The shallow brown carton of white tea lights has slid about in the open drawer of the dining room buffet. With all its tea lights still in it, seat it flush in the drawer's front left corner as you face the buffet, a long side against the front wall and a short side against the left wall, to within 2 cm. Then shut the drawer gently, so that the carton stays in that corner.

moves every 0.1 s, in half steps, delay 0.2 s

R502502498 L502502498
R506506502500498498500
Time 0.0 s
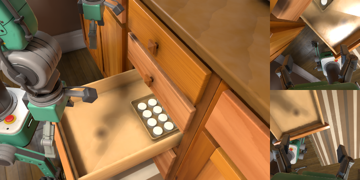C549 R460617318500600500491500400116e428486319 L472616409500600500491500400116e441491439

R513514511500496496500
R527526525501492490500
R544540542501488484500
R557552557501486478500
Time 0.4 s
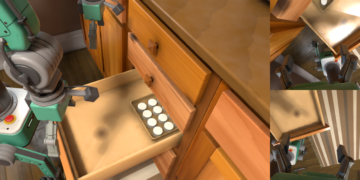C549 R463619320504600500494500400116e429488320 L472616409500600500491500400116e441491439

R565560563501484476500
R567564565501482474500
R567566565501480474500
R567566567501480472500
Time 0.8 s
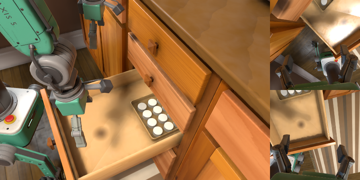C549 R475630333519598501505500400116e435499328 L472616409500600500491500400116e441491439

R567566567503480472500
R567566567503480472500
R567568563501480472500
R567570565502480470500
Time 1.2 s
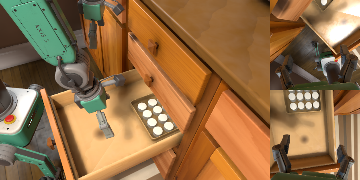C549 R489643346536593506519499402116e440515335 L472616409500600500491500400116e440491439

R565570565502480470500
R561566561501482472500e502598532
R557562557501482474500e501594510 Le501498510
R546550544501486480500e500580500
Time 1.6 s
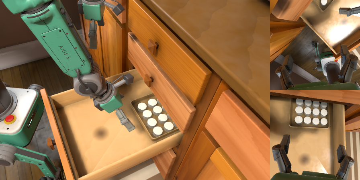C549 R502657360552585512531495405116e442534341 L472616409500600500491500400116e440490439

R531536528501490486500e500560496
R517518513e498528498
Re500514504
hold
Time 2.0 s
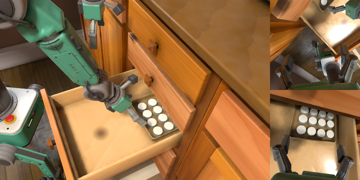C549 R508665366559579517538491408116e443547339 L472616409500600500491500400116e440491439

hold
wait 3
R502504496
hold
hold
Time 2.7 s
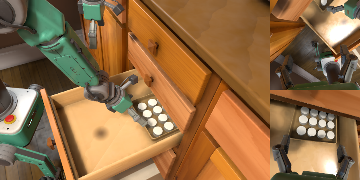C549 R509665367559579517538491408116e443548338 L472616409500600500491500400116e440491439

hold
R506510500
R512520505
R519534511e491546514
R525542515
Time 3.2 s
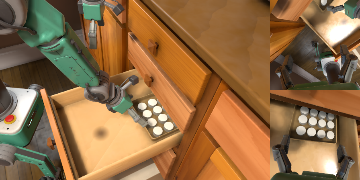C549 R509666367559579517538491408116e442550339 L472616409500600500491500400116e440491439

R521544515
R513540515500498498500
R506532508
R500524504
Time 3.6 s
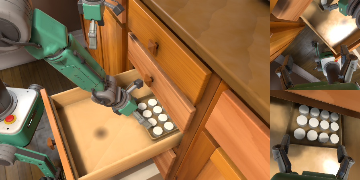C549 R514674370559579517538491408116e440562341 L472616409500600500491500400116e440490439

R490514505500500502500
R480506507498500506500
R463502510495500512500e498474536
R451502512493500516500e498464532
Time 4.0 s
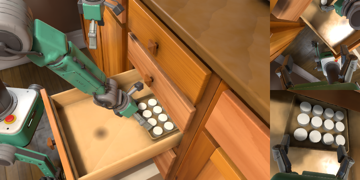C549 R513678371559579517538491408116e438565343 L472616409500600500491500400116e440490439

R435502513491500520500e501458526
R425504512489500523500e501460520
R415504510487500527500e501460518
R410504503485500529500e503466510
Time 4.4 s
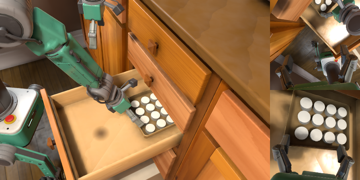C549 R502678374550586512539491408116e439557346 L472616409500600500491500400116e440490439

R404504499484500531500e506470494
R404504493482500533500e512486467
R406504489482500533500e515504449
R409506485484500535500e513518441
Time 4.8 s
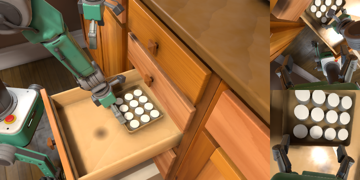C549 R484678376532595503541489409116e441552344 L472616409500600500491500400116e440491439

R411506481484500535500e509526446
R413504478484498533500e504522462
R413504472487498529500e501510478
R412504468487500525500e500502492
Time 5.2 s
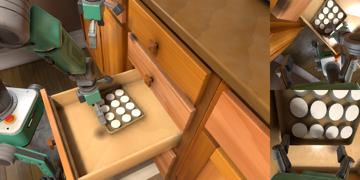C549 R466678373508599491543489411116e443555332 L472616409500600500491500400116e440491439

R418504468491500520500e502498502
R429504470496500510500e502488504
R449502475
R465502484
